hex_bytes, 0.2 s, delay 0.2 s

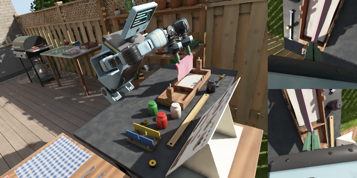R 235 416 1084, 25 95 -20, 74 -33 -59, 2. L 346 418 1219, 25 95 -20, -74 32 59, 2. Base. Camera 1425, -8 47 88, 99 17 0

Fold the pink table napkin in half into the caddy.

82693A89476A7FE800FFF7DA6C78918AA803800FFF800800800
